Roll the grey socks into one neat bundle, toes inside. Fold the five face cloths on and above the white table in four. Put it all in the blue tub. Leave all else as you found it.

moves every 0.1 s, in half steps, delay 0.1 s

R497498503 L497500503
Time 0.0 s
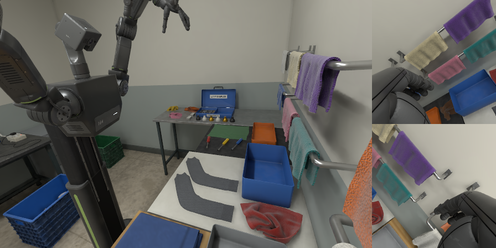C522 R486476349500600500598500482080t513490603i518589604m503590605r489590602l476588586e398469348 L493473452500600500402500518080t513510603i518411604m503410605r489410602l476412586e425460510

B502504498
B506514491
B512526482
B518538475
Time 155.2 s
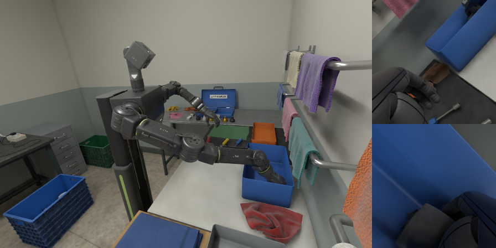C522 R591654404500600500593500462021t513517605i518551605m503551605r489546603l477547592e497586403 L537617522514599491417517553036t513485605i518436605m504436605r489436602l477435592e471558599

hold
R494498500t499503500i500501500m500502500r500502500l499502501
R490498501t499493501i500512502m500514502r500515502l497514502
R488498501t499484500i500525501m500522501r499530501l498525500
R486498504t500481499i500527499m500524500r500532499l500527497
R486498504t500485499m500517499r501522498l501519497
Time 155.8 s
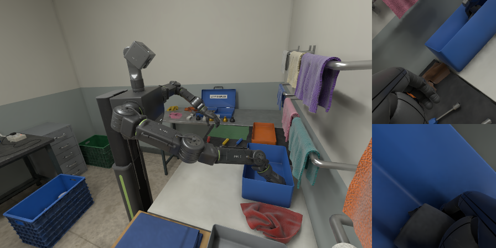C522 R590654405500600500593499462039t513511606i518563607m503563607r488560604l474560594e497586401 L537617522514599491417517553036t513485605i518436605m504436605r489436602l477435592e471558599

R488498501t500493499m500511498l501513496
R490496503r501503499l501507497
R490496503
hold
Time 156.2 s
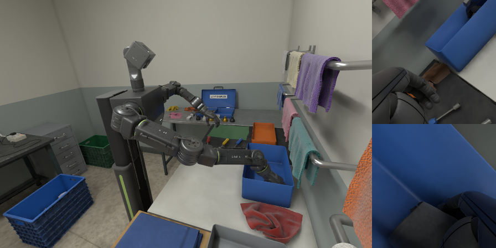C522 R589654405500600500593499462071t513497604i518582605m503581605r489582602l476581589e496587399 L537617521514599491417517553036t513485605i518436605m504436605r489436602l477435592e471558599

hold
hold
R496498499
hold
hold
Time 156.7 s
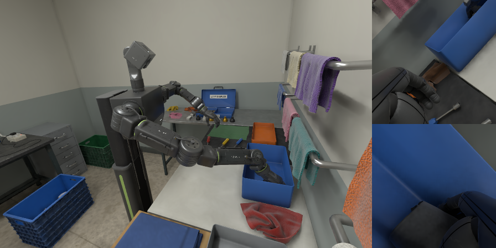C522 R588653405500600500593500462072t512497604i518582605m503582605r489582602l476582588e495587398 L537617522514599491417517553036t513485605i518436605m504436605r489436602l477435592e471558599

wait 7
R496486499e502488491
R496472499499500498500
R496454499498500494500
R496438499498500492500
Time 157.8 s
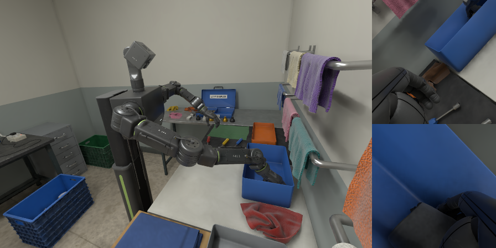C522 R588652406501600500593499462072t512497604i518582605m503582605r489582602l476582588e495586396 L537617522514599491417517553036t513485605i518436605m504436605r489436602l477435592e471558599

R494426500495500491500
R492418500495500491500
R486412502495500489500
R478412504494500485500
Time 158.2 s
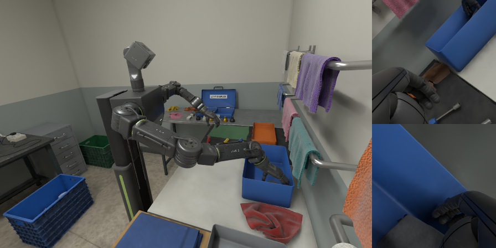C522 R588641406505600498592494462072t512497604i518582605m503582605r489582602l476582588e494582389 L537617521514599491417517553036t513485605i518436605m504436605r489436602l477435592e471558599

R470412504493500483500e479470446
R462414506493500483500
R456418506493500483500
R454420504493500483500
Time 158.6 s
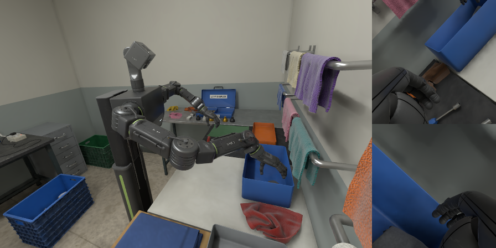C522 R584627406514599494591485462072t512497604i518582605m503582605r489582602l476582588e490578380 L537617521514599491417517553036t513485605i518436605m504436605r489436602l477435592e471558599

R449424503493500481500
R446426500492500479500
R441428497492500479500
R441430495492500479500e463476454
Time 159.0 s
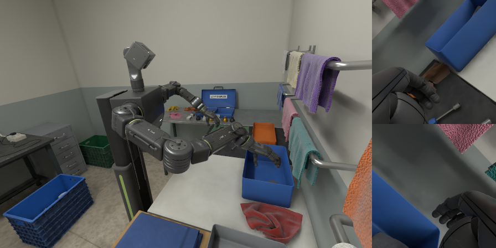C522 R577615407524596490589474463072t512497604i518582605m503582605r489582602l476582588e485575372 L537617521514599491417517553036t513485605i518436605m504436605r489436602l477435592e471558599

R440436493493500481500e464478458
R442444491493500483500
R448456493494500487500
R459466492495500489500
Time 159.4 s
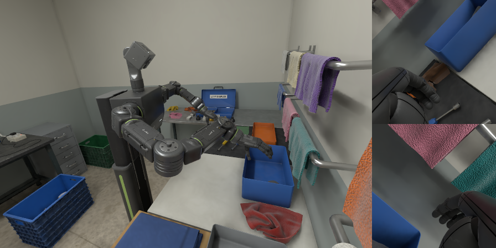C522 R568604406535593486586462465072t512497604i518582605m503582605r489582602l476582588e479571365 L537617521514599491417517553036t513485605i518436605m504436605r489436602l477435592e471558599

R474478495
hold
hold
hold
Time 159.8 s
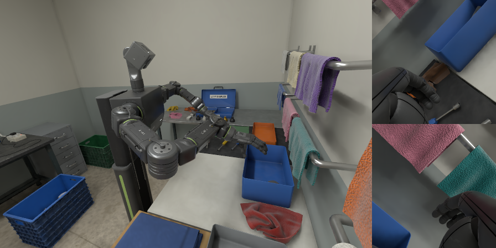C522 R563600405539591484584458465072t512497604i518582605m503582605r489582602l476582588e476570362 L537617521514599491417517553036t513485605i518436605m504436605r489436602l477435592e471558599

hold
B501500495
B503499481
B505499463
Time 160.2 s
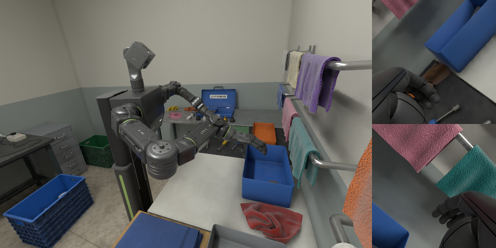C522 R562599404539590484583457464072t512497604i518582605m503582605r489582602l476582588e475570362 L538617520514599491417517554036t513485605i518436605m504436605r489436602l477435592e472558598

R499502496 B506498451
B507498449
B506499458
B504500476
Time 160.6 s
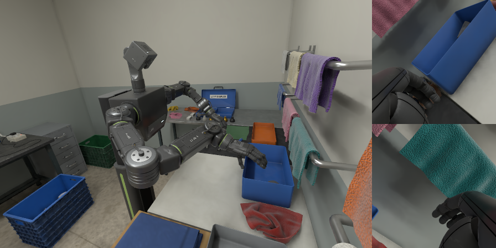C522 R553600383536591478577458453072t512497604i518582605m503582605r489582602l476582588e462570355 L545617502513599489426517565036t513485605i518436605m504436605r489436602l477435592e490558589

hold
hold
hold
hold
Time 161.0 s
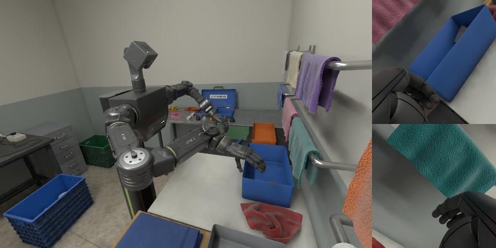C522 R551600380536591477576457451072t512497604i518582605m503582605r489582602l476582588e458570353 L546617499513599489427517567036t513485605i518436605m504436605r489436602l477435592e495558586

hold
hold
hold
hold
R494490500499500498500t500506500i500494500m500494500r500494500l500504498 L498486492498500499500t500504500i500496500m500496500r500496500l500496500
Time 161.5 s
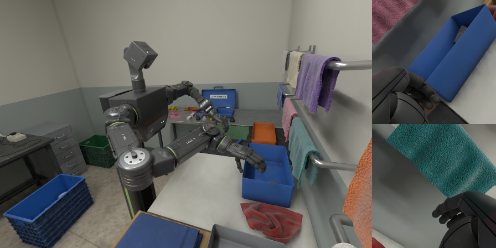C522 R552600380536591477576458451072t512497604i518582605m503582605r489582602l476582588e458570353 L546617499513599489427517567036t513485605i518436605m504436605r489436602l477435592e495558586

R491482498499498496500t500512500i500488500m500488500r500489500l500500501 L499472482497498497500
R489470499498496494500t500512500i500488500m500487500r500488500l500498501 L501452467495496495500
R487460497500494494500t500504500i500498500m500499500r500494500l501494503 L503434456492496494500
R485450498500494492500t500508500i499496500m500498500r500496500l501490503 L506420445490496492500
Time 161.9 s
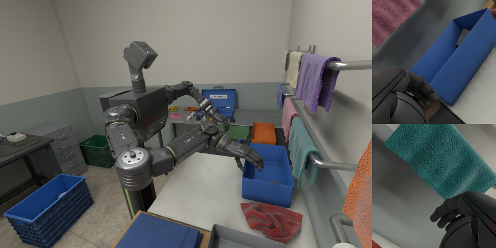C522 R551597380537590477576456452052t512507604i518572605m503571605r489572602l476583588e457570352 L547614496514598487427519566043t512488605i518433605m504433605r489432602l477431592e497558586

R482444496499492490500t500499500i500499500m501500500l500504498 L506410438487494491500
R482438495499492490500t500504500i500496500m500497500r500498500l500503499 L507404434487494489500
R484434494497492490500t501500500l500496501 L508402431487494489500
R484432494499492490500t500502500m500499500l500488503e478472487 L508402430487494489500
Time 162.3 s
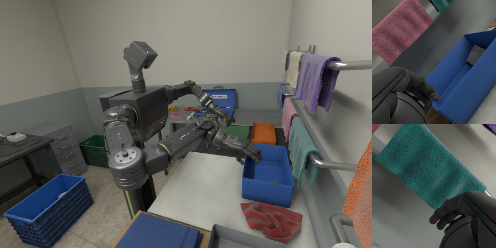C522 R549589379543588479576452455047t512510605i518569605m504570605r490569602l477582589e454567350 L548600487519597482426526562043t512489605i518433605m504432605r489432602l477431592e503557582

R486432493499492490500t500507500i500496500m500498500e478472487 L508402430487494489500
R487430491499492488500t500501500i500499500m500499500e478470489 L510404429487494489500
R487430491499492488500t500498500m500499500 L510404429487494489500
R489428490499492488500i500502500m500499500 L510404429485494490500e558464439
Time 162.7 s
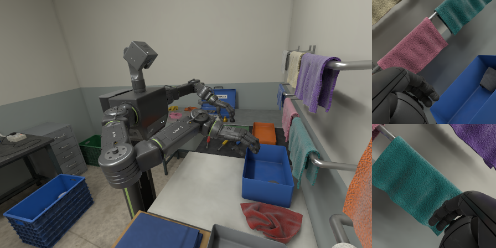C522 R547578378548585480575448459040t513515605i518566605m503568605r490568602l477570592e450563348 L550585475525594476426534558043t512489605i518433605m504432605r489432602l477431592e513554575

R489428490497492490500 L512404428485494490500e555460435
R491426490497492490500t500499500 L512404428485494490500
R491424490499492490500 L512406428487494491500
R491424488499492488500 L512406428487494489500
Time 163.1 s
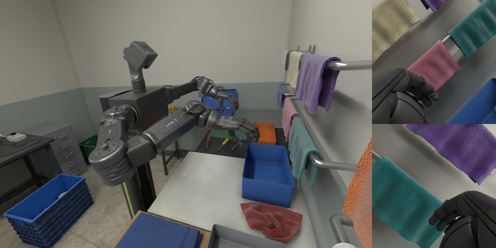C522 R546567377554582481573443463044t513511605i518568605m503568605r490568602l476570592e446559346 L553569464531590470426542552043t512489605i518433605m504432605r489432602l477431592e522548565

R491422488499492488500 L511406427487494489500
R492418488499492490500 L511404427487494489500e534454420
R494412487500494492500 L511402425489494490500e530450419
R496406486500494492500 L511400425489494490500e523444417
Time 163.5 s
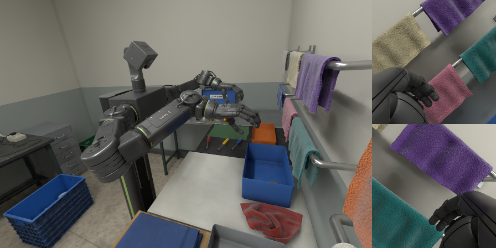C522 R545554375560578484571439466044t513511605i518568605m503568605r490568602l476570592e444555346 L555554452536586465427550546043t512489605i518433605m504432605r489432602l477431592e529542553

R498402484500494492500 L509396425489494490500e512430420
R500398484502494491500 L509394425489494490500e503426420
R501394481502494493500 L508392423491496490500e495422419
R505392480502494493500 L510392423491496490500e487422421
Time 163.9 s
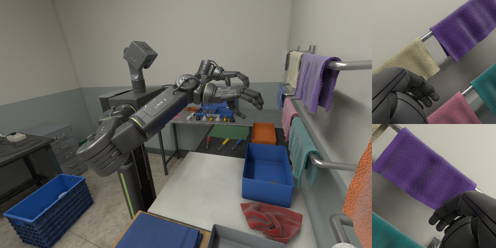C522 R545539372563576486570436468044t513511605i518568605m503568605r490568602l476570592e443550346 L558538439541583462428555541043t512489605i518433605m504432605r489432602l477431592e532531540

R509392479500494492500 L512394422491496490500e484432419
R511394478500494492500 L515400424489494489500e486444417
R513398478500494492500 L517406423489494489500
R517406477502494491500 L521412424489494490500
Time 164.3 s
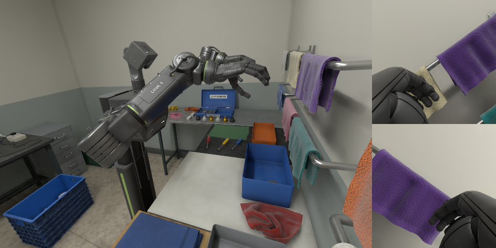C522 R547522368566574489569434470044t513511605i518568605m503568605r490568602l476570592e446544347 L560521426546579459429561537043t512489605i518433605m504432605r489432602l477431592e530520527

R518416476502494491500 L525420425489494490500
R522426475500494492500 L530430426489494490500
R525436477500496492500 L537440428489496490500
R535448476500496494500 L545452428491496490500
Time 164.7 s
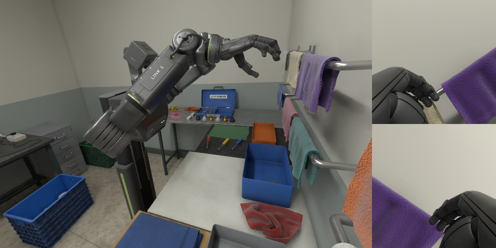C522 R550508364570571492567431472044t513511605i518568605m503568605r490568602l476570592e449539349 L564508413551574457431566531043t512489605i518433605m504432605r489432602l477431592e527514512

R545458473e535476524 L555462429
R556468470 L564472431496498493500
R564476468 L569480434
R561484473 L564486445
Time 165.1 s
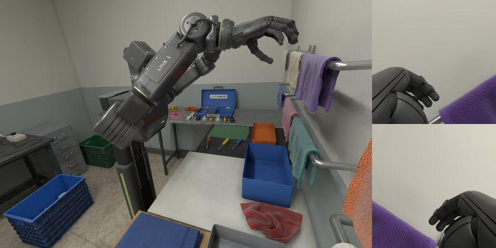C522 R557501359571570493566430473044t513511605i518568605m503568605r490568602l476570592e455535353 L573500401555571455433569528043t512489605i518433605m504432605r489432602l477431592e524514498

R550488478 L552492461
R532494487 L534496479497500497500
hold
hold
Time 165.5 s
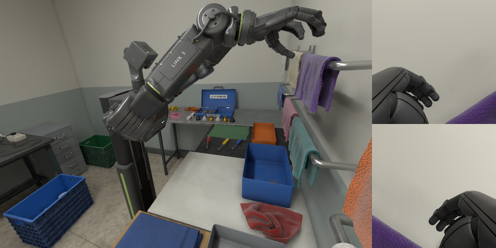C522 R566499355571570494566430473044t513511605i518568605m503568605r490568602l476570592e462533358 L582499393556570455434570527043t512489605i518433605m504432605r489432602l477431592e520516485

hold
hold
hold
hold
R499498504
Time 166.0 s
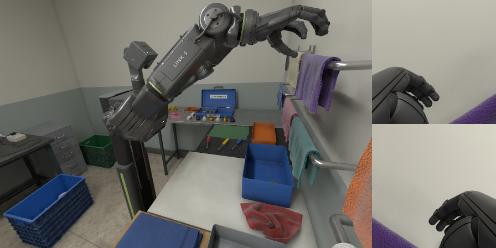C522 R567499354572569493566430473044t513511605i518568605m503568605r490568602l476570592e462533358 L583499392556569454435571527043t512489605i518433605m504432605r489432602l477431592e520517484

R500498508
L498498507
R500498508
hold
L497498505
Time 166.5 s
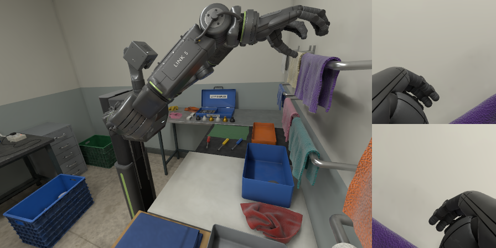C522 R567499355572569493566430473044t513511605i518568605m503568605r490568602l476570592e463533358 L583499392556569454435571527043t512489605i518433605m504432605r489432602l477431592e520517485

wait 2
R501502502 L501502502
R504506501 L504506501
R510510499 L510512497
R514514496 L514516496
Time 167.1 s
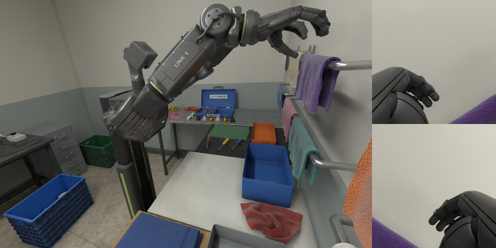C522 R568499355572569493566430473044t513511605i518568605m503568605r490568602l476570592e463533358 L583499392556569454435571527043t512489605i518433605m504432605r489432602l477431592e520517484

R515518496 L515520496
R517520495 L515520494
R517520495 L515520494
R517520495 L515520494
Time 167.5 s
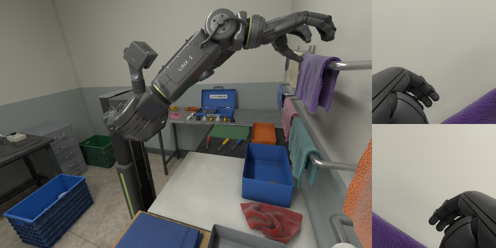C522 R570502354572569493566430473044t513511605i518568605m503568605r490568602l476570592e464534359 L586502391556569455435571527043t512489605i518433605m504432605r489432602l477431592e521519483

R517520495 L517520493
R517520495 L517522495
R517518495 L517522493
R517518495 L515520494
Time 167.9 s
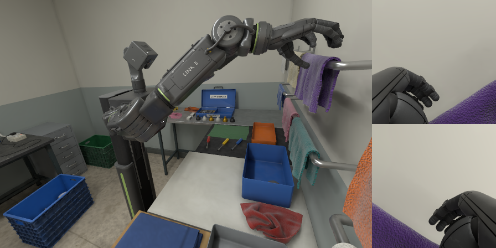C522 R573505352572569493566430473044t513511605i518568605m503568605r490568602l476570592e466536359 L589505389556569454435571527043t512489605i518433605m504432605r489432602l477431592e520521480

R514516496 L514516496
R510512497 L510512497
L504508501
R501502502
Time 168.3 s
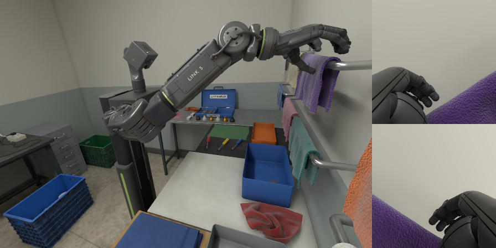C522 R576508351572569493566430473044t513511605i518568605m503568605r490568602l476570592e467537360 L591508387556569454435571527043t512489605i518433605m504432605r489432602l477431592e520523477

hold
hold
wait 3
L496500507
hold
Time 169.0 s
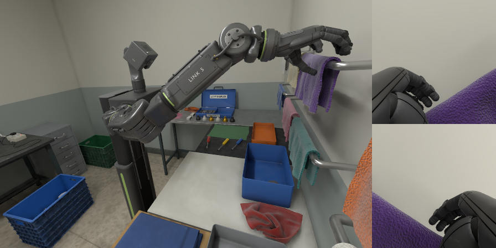C522 R577509350572569493566430473044t513511605i518568605m503568605r490568602l476570592e467537360 L592509387556569454435571527043t512489605i518433605m504432605r489432602l477431592e520524477

hold
hold
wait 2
Rt500505500i500496500m500496500r500496500l500496500 Lt500495500i500505500m500504500r500505500l500505500
Ri500495500m500495500r500495500l500495500 Lt500494500m500505500
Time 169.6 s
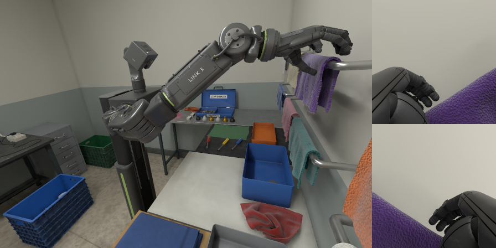C522 R577509351572569493566430473044t513511605i518568605m503568605r490568602l476570592e467537360 L592509387556569454435571527043t512489605i518433605m504432605r489432602l477431592e520524477

Rt500505500i500495500m500495500r500495500 Li500505500m500505500r500505500l500505500
Rt500504500i500495500m500495500r500495500l500495500 Lt500495500i500505500m500505500r500505500l500505500
Rt500504500i500495500m500495500r500495500l500495500 Lt500496500i500505500m500505500r500505500l500505500
Rt500504500i500495500m500495500r500495500l500495500 Lt500496500i500505500m500505500r500505500l500505500
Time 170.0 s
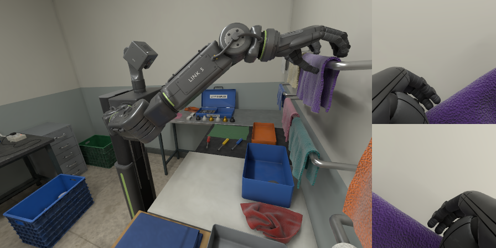C522 R577509351572569493566430473033t513516605i518562605m503562605r490563602l476564592e467537360 L592509387556569454435571527032t513483605i518438605m504438605r489438602l477437592e520524477

Rt500504500i500495500m500495500r500495500l501495500 Lt500496500i500505500m500505500r500505500l500505500
Rt500505500i500495500m500495500r500495500l501495500 Lt500496500i500505500m500505500r500505500l500505500
Rt500505500i500495500m500495500r500495500l500495500 Lt500495500i500506500m500505500r500505500l500505500
Rt500505500i500494500m500495500r500495500l500495500 Lt500495500i500506500m500505500r500506500l500505500
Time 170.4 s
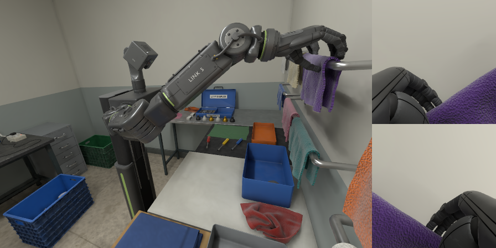C522 R577509351572569493566430473023t513521605i518556606m503556605r490557602l477558592e467537360 L592509387556569454435571527022t513478605i518444606m504444605r489443602l476443592e520524477

Rt500506500i500493500m500494500r500494500l500495500 Lt500495500i500507500m500506500r500506500l500505500
Rt500507499i500492499m500493499r500493499l500495500 Lt500493499i500509499m500507499r500507499l501505500
Rt500506499m500497499r500493499l500495500 Lt500492499i500504499m500508499r501503499l501506500
Rt500510498i499492498m500495498r500496499l500494500 Lt500493498i499508498m500504498r501504499l501507500
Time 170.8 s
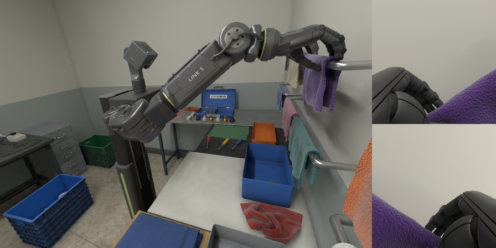C522 R577508351572569493565429473020t513521606i518554607m503555607r489554603l477552592e467537360 L592508388556569454435571527018t513477605i518446607m504446607r489446604l476448592e520523477

Rt501514496i499490497m500494497r501496498 Lt501488497i499510497m500506497r501504498
Rt501518495i499488496m501493497r501495498 Lt501483495i499513496m500507496l501504499
Rt501514496i499490497m501494498r501496498 Lm500507497l501505499
Rt501513497i499491497r500497499
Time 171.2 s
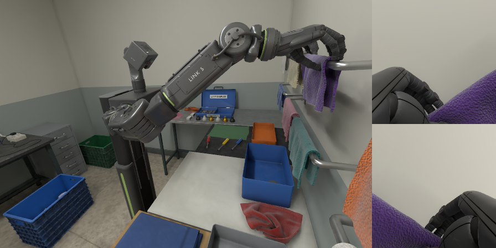C522 R577509351572569493565429473019t512522605i518553607m503554606r489554603l476547592e467537360 L592508388556569455435571527017t513477605i518447607m503446606r489446603l476450593e520523477

Rm500495498 Lr500503499l501504499
Ll501505499
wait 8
L495502503t501481494i499514495m501508497
R497500505 Lt502478493i499515495r501504499
Lm500509497
R495500505 L495502503i499515495l501505498
R495498505
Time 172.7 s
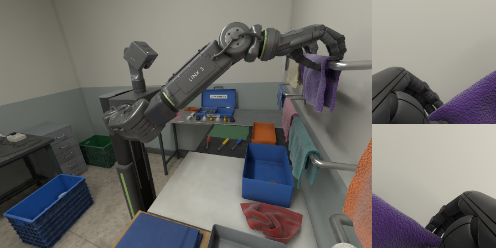C522 R577509351572569493566429473019t512522605i517554606m503555606r489554603l476547592e467537360 L591508388556569455435571527014t513475605i518448606m504447606r490446603l476451593e520523477

Rt501512497 L497504505t502480493
L499506504r500503499l500501500
R501502502t501511497i500491498 Lm501508497
Rt500509497m500496499 L504508501r500502499
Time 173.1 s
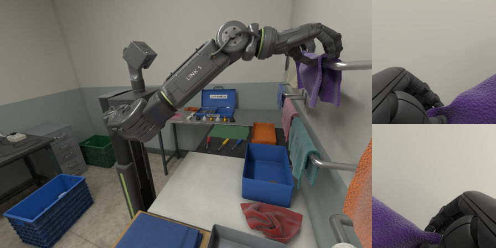C522 R575507351572569493565429473010t513528604i517550605m503553605r489553603l477546592e467537360 L590507388557569454435571527005t514467603i518451606m503449606r490448602l477455591e520523477

R504504501t500508497i500494498m500496499r501498499
R502504501t500509497i500493498m500496499 Ll500501500
Rt501510497i500493497m500495498r500498499 L502506501
R501502502i500492497 Li499513496
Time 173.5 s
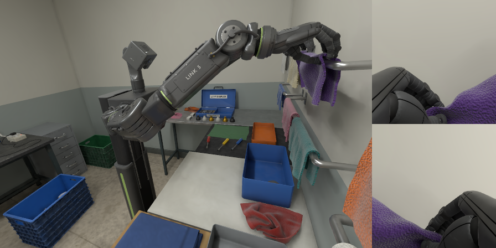C522 R575507351572569493565429473006t513531603i518548605m503552605r490552602l477546592e467537360 L590507388557569454435571527004t514466603i518451606m503449606r490449601l477455592e520523477

Rt501512496 L501504502
R501500502t501513495i499491496m501495498
R499500502t501513495l500499500 L499504502t501486494m500506497
L499504502i498513495m500506498
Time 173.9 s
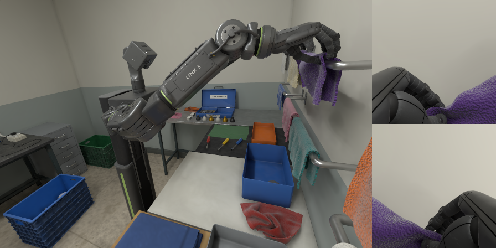C522 R575507351572569493565429473005t513532603i518548605m503551605r489551602l477546592e467537360 L590507388557569454435571527003t514467603i519451606m503450605r490450601l477456592e520523478

R499498502 L497502503
R497498503
R497496503 L497500505
R497496503 L497500505
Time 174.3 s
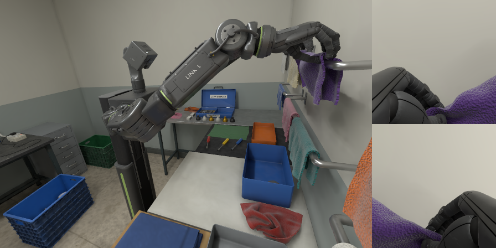C522 R575507351572569493566429473004t513532603i518548605m504551605r489551601l477545592e467536360 L589506388556569454435571527002t513466603i517451606m503451605r490450601l477456592e520522478

R495496505 L495498505m501505498
R495496505
R495494505 L495498505
R493494506 L494496508
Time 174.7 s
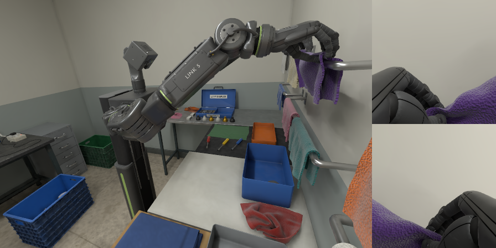C522 R574506352572569493566430473004t513533603i518549605m504550605r489551601l477545592e466536360 L589506388556569454435571527002t513466603i517452606m503452605r490450601l477456592e520522479

R493494506m500496499 L494494508
R493494506 L494494508
R493492506 L491494506
R493492506i499490497 L491494506
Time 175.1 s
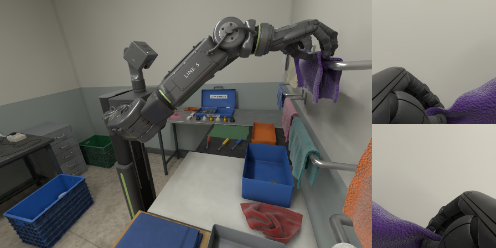C522 R574506352572569493566430473003t513533603i518549605m504549605r489550601l477545592e466536359 L589506389556569455435571527002t513466603i517452606m504452605r490450601l477456592e520522479

R493492506m500496498 L491494506
Rt502513495
R495496505i500489496l500499500
Rm500496499
